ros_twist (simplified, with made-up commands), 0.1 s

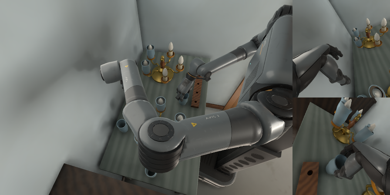R 362 -72 85, 0 -1 -100, 36 93 -1, 46, tips 17 14 124, 26 77 125, 6 76 124, -13 40 64. L 630 136 364, 0 0 -100, -62 78 0, 76, tips 16 0 124, 28 -93 125, 6 -93 125, -13 -40 67. Base. Camera 252 499 1018, 30 -42 -86, -89 -46 -8

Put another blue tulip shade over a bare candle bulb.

right_twist: {linear: {x: 0.036, y: -0.048, z: 0.145}, angular: {x: 0.00, y: 0.00, z: -0.17}}
right_gripper: {position: 0.030}
right_thumb: {thumb_x: 0.000, thumb_y: 0.000, thumb_z: 0.000}
right_index: {index_x: 0.000, index_y: 0.000, index_z: 0.000}
right_middle: {middle_x: 0.000, middle_y: 0.000, middle_z: 0.000}
right_ring: {ring_x: 0.000, ring_y: 0.000, ring_z: -0.009}
left_twist: {linear: {x: 0.000, y: 0.000, z: 0.000}, angular: {x: 0.00, y: 0.00, z: 0.00}}
left_gripper: {position: 0.076}
left_thumb: {thumb_x: 0.000, thumb_y: 0.000, thumb_z: 0.000}
left_index: {index_x: 0.000, index_y: 0.000, index_z: 0.000}
left_middle: {middle_x: 0.000, middle_y: 0.000, middle_z: 0.000}
left_ring: {ring_x: 0.000, ring_y: 0.000, ring_z: 0.000}
cmd_vel: {linear: {x: 0.000, y: 0.000}, angular: {z: 0.00}}
